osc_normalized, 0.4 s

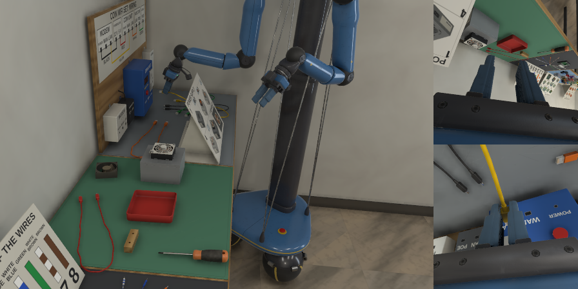R 316 -535 133, 17 -30 -94, 88 48 1, 13. L 426 121 298, 68 -18 -71, 26 97 0, 34. Base. Camera 1576 884 805, -68 -57 -46, -66 75 6

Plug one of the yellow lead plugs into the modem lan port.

[0.497, 0.238, 0.153, -0.024, -0.010, 0.082, 1.00, 0.000, 0.000, 0.000, 0.000, 0.000, 0.000, 0.28, 0.000, 0.000, 0.000]
